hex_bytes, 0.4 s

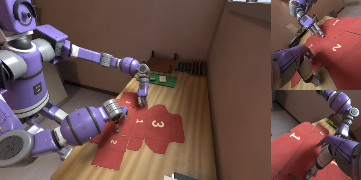R -92 540 449, 1 100 0, 19 0 98, 73, tips 15 -13 123, 15 106 124, 6 44 74, -10 41 66. L 37 550 606, 12 98 -13, 20 10 97, 28, tips 16 -17 107, 17 -77 107, 6 -44 74, -10 -40 66. Base. Camera 1372, -1 59 81, 100 2 0

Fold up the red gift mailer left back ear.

8008008008008008006527FD80C8028008008008008008008008008007FE76E83080280080EB4A800800800800800800800800800800800800800800800
